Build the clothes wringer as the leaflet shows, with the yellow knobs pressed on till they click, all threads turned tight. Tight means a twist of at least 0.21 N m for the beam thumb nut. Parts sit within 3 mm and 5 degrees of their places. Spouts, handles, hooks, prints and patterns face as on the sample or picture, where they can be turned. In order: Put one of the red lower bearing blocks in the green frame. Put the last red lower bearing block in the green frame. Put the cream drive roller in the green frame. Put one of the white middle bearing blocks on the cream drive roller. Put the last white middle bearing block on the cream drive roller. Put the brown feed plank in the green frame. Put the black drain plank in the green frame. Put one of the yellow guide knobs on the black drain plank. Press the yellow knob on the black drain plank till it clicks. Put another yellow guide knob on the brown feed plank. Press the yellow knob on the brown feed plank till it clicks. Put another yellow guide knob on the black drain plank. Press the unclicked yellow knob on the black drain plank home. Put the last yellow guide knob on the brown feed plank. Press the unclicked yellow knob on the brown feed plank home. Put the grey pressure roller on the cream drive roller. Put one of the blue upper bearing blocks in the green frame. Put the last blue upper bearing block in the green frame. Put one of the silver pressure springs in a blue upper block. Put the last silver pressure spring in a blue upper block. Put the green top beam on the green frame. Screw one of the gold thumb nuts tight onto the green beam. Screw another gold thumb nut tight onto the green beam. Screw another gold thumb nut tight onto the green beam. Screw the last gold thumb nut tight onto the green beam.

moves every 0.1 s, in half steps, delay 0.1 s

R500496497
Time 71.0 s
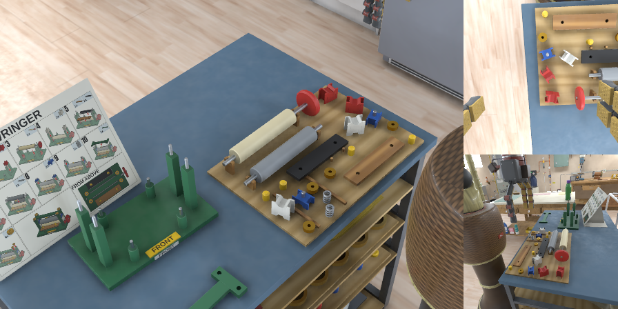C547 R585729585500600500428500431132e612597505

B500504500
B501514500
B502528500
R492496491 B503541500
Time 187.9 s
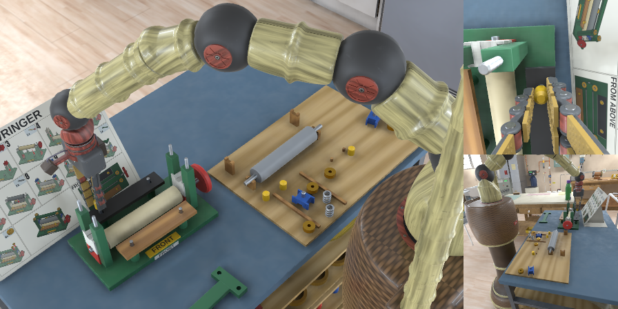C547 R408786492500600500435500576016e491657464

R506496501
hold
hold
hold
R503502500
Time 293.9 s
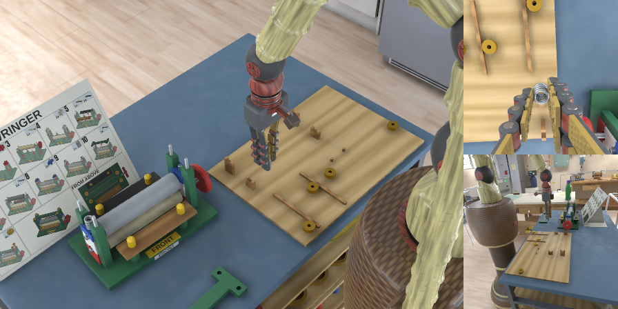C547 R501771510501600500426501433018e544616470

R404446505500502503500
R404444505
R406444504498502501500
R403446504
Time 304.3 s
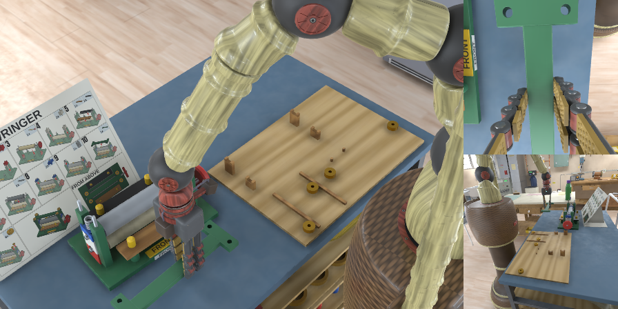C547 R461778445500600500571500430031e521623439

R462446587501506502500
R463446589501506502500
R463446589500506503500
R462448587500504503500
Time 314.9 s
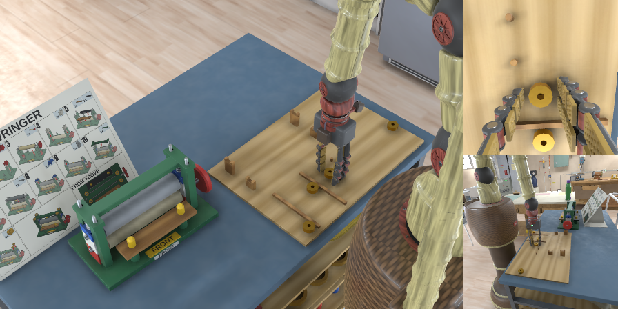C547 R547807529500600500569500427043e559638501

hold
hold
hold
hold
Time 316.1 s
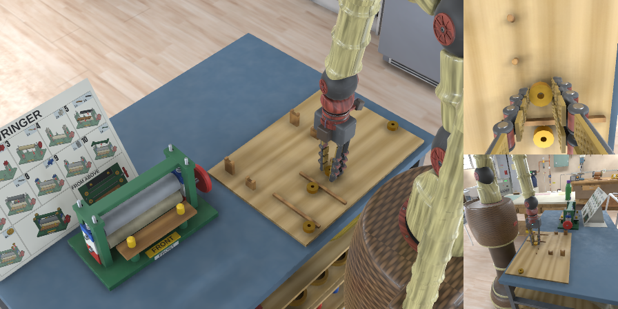C547 R547804529500600500569500427027e560637500

R473420489500496500500
R443418477500488500500
R415428468499480498500
R397442462499472498500
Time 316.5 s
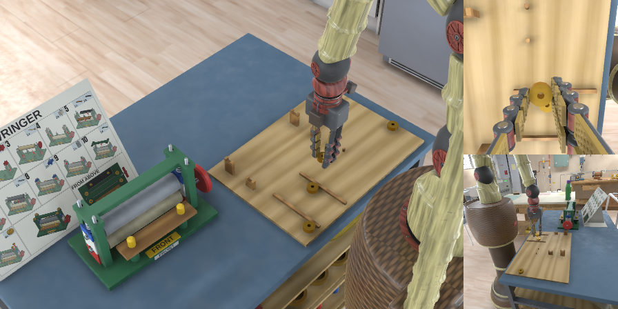C547 R539788526500600501573500431027e559625490

R388456460498468501500
R385460459497464503500
R386462458497462503500
R388462457500458503500
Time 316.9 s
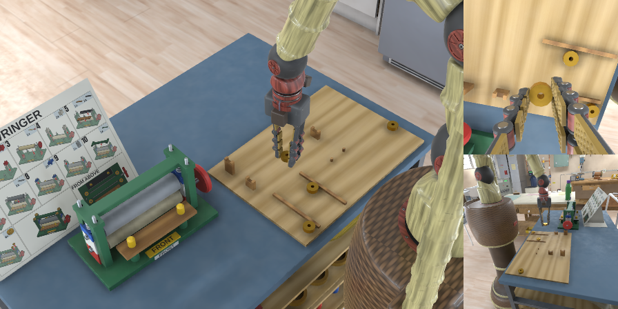C547 R516779518501600500587499451027e549619480

R388462457500456503500
R388460457498454501500
R385460459497452503500
R386462461497452503500
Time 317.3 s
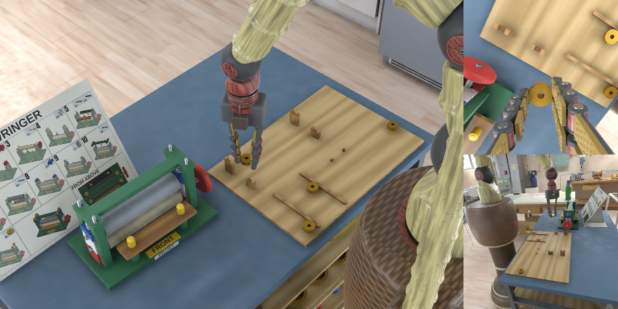C547 R488770507501600501599499486027e538617469

R388462460498450501500
R389462458498450501500
R389462458498452501500
R389462461500452503500
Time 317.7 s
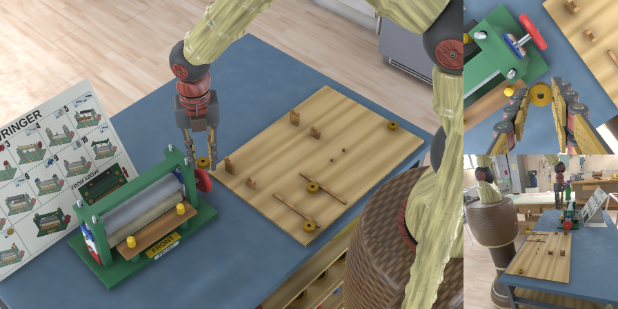C547 R464763498502600500598498521027e528619464

R389460461500452503500
R389460458498456501500
R389462458498458501500
R391462460498460501500
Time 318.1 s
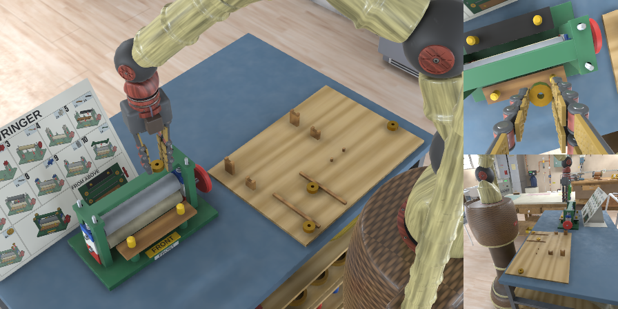C547 R443756491502600501587498549027e521621460

R391460460500462503500
R391460460500466503500
R392472461500470503500
R392490461498476501500
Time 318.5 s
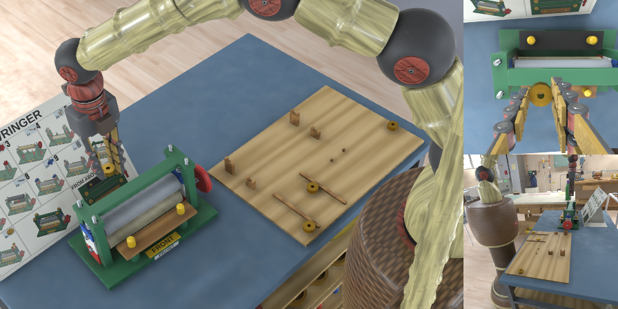C547 R415748481501600501569499572027e506631455

R414520467498484501500
R451552481500492503500
R485562494
R503548500
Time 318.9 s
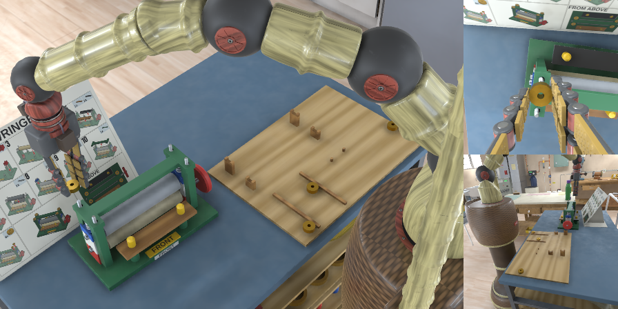C547 R402756476502600501563498578027e496642454

R508526501
R507510499
hold
hold
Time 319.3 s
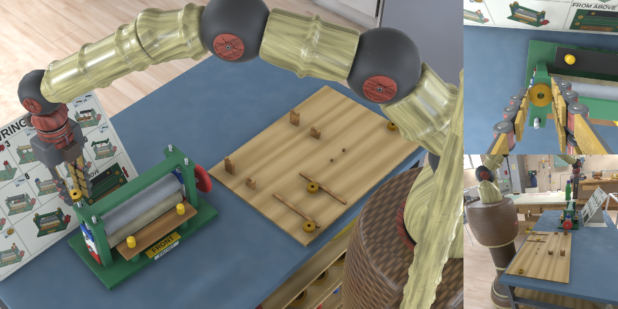C547 R402761476500600500563499577027e495645454

R506498501
R508500501
R508500501
R506500498
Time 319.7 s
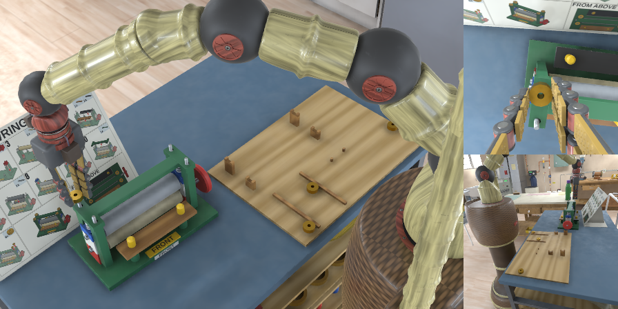C547 R403762476501600500563499577027e495645454

R504502499
R504504499
R503504500
R503504500
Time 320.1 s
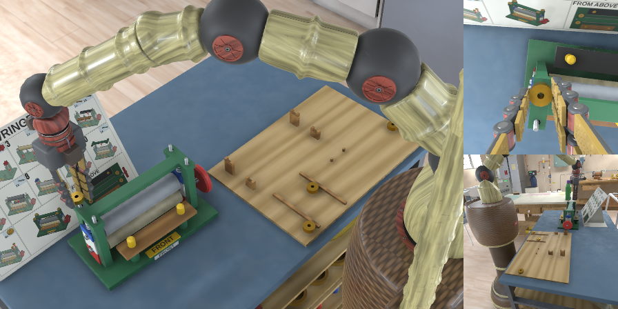C547 R403763476501600501563499577027e495646454

hold
hold
hold
hold
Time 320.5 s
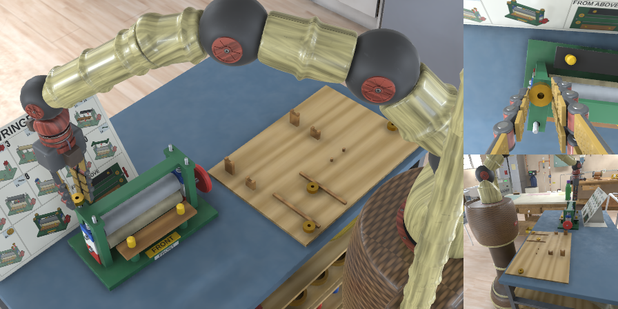C547 R403765476501600500563499577027e494647454

R503500497
R503504497
R503508497
R502506499498508501500
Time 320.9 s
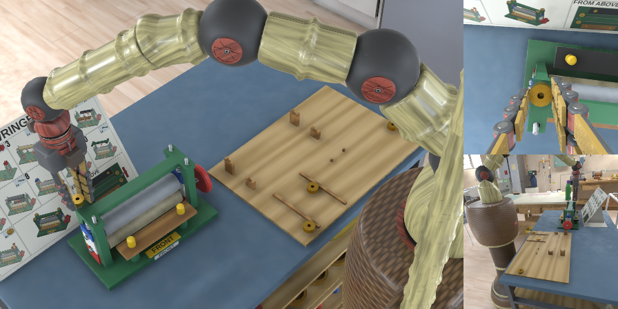C547 R403766476501600501563499577027e494647454

R502504499498548501500
R502498499501590502500
R502498499501612502500
R503498497501618502500
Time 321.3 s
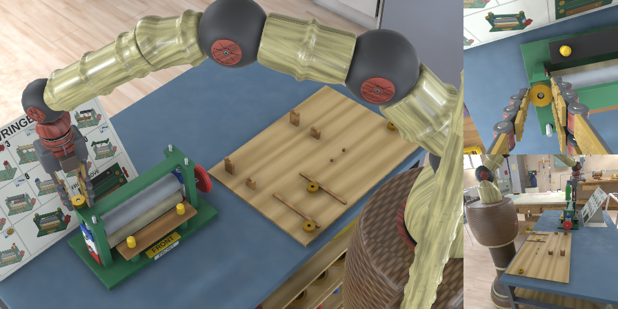C547 R403767476500600500594499534027e494648454

R503498497500620500500
R503498497500618500500
R504498499501618502500
R506498498501618502500
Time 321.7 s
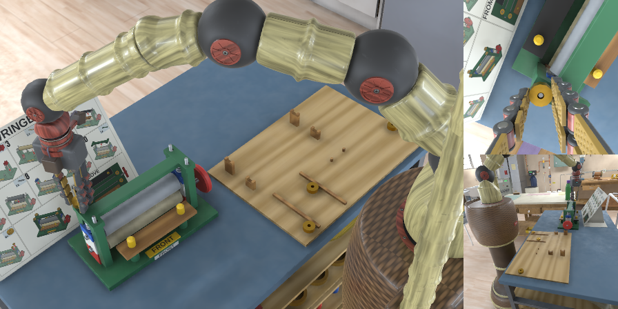C547 R403767476501600500592500460027e494648454

R506498498500618500500
R506498498500618500500
R507498497500618500500
R507498497500618500500
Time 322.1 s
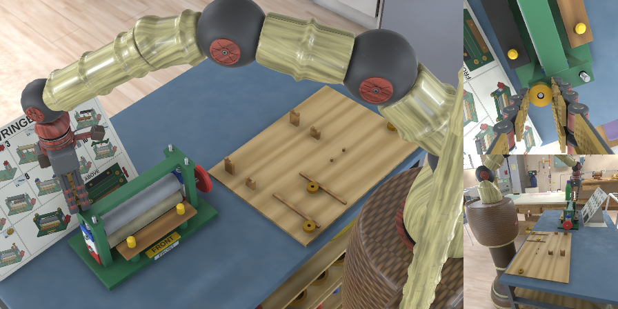C547 R402767477500600500518500402027e494648455

R507498497500618500500
R506498495501618502500
R508498494500618500500
R508498494500618500500
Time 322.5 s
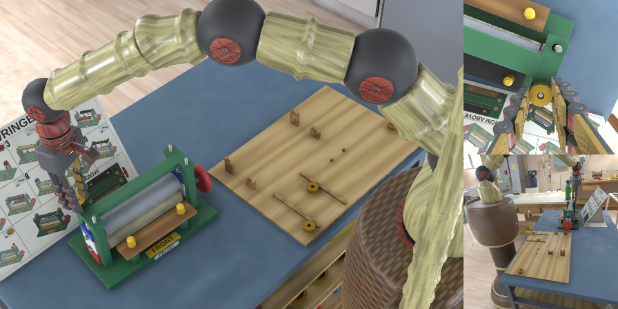C547 R403767477500600501446500416027e494647455

R507498492500618500500
R507498492500618500500
R505498493499618498500
R504498492497618500500
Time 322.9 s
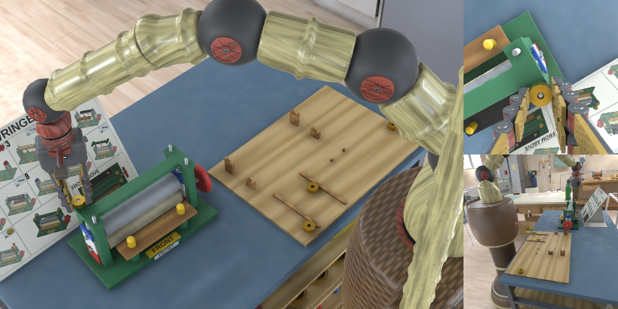C547 R403767477500600501400500497027e494647454

R504498492498618501500
R504498492500618500500
R502498493500618500500
R502498493498618501500
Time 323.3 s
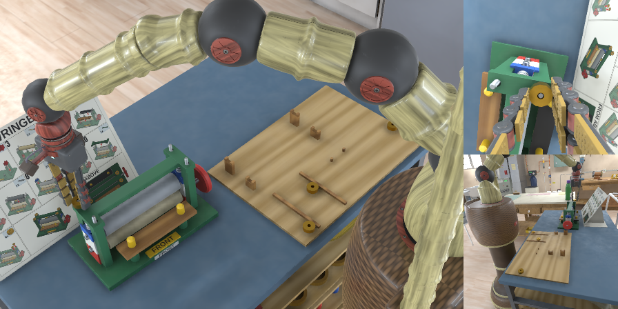C547 R403767477501600501426500567027e494648454

R502498493500618503500
R501498494500610503500
R501498494501570502500
hold
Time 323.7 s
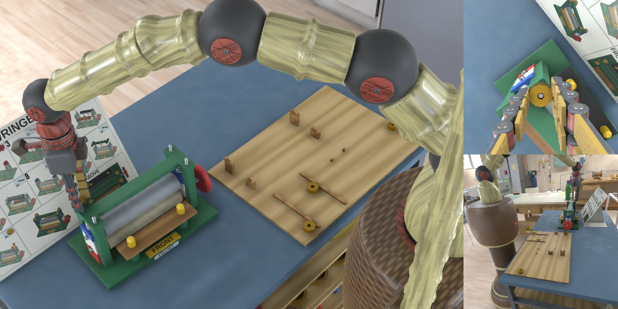C547 R403767477501600500496500600027e494648454

R501498494498504501500
hold
hold
R501498494498498501510
R501498494498496501508
